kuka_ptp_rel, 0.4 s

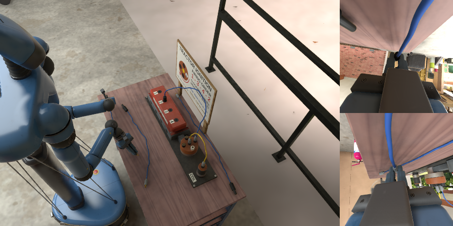R joints -46 -6 98 -44 -103 -79, 377 -126 849, 35 -61 -71, 87 49 0, 11. L joints -9 -15 103 -50 -90 -87, 356 346 849, 10 76 -64, -99 12 0, 14. Torso joints 735. Base. Camera 226 -909 2319, 26 53 -81, 90 -43 1

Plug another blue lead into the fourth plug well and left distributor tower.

R: PTP_REL {A1 0.00, A2 -0.15, A3 2.10, A4 -0.35, A5 -1.38, A6 -1.37}
R: GRIP(0.2)
L: PTP_REL {A1 -0.15, A2 -0.35, A3 2.18, A4 -0.04, A5 -1.27, A6 -1.29}
L: GRIP(0.3)
SET_base({forward -0.3, left -0.1, turn_left 0.01})
